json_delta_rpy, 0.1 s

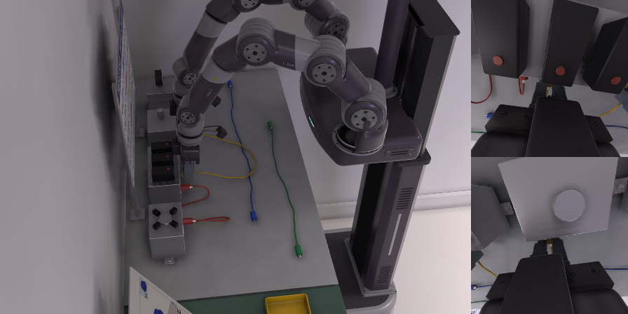R 491 -93 48, 7 0 -100, -1 -100 0, 15. L 494 77 50, 9 0 -100, -2 -100 0, 15. Base. Camera 508 1292 1254, -9 -72 -69, -99 13 -1

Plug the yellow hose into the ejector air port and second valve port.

{"right": {"position": {"x": 3.5, "y": 0.0, "z": 0.1}, "rotation": {"roll": -0.1, "pitch": -0.1, "yaw": 0.1}, "grip": 0.00}, "left": {"position": {"x": 4.1, "y": 0.0, "z": 0.6}, "rotation": {"roll": 0.0, "pitch": 0.0, "yaw": 0.2}, "grip": 0.00}}
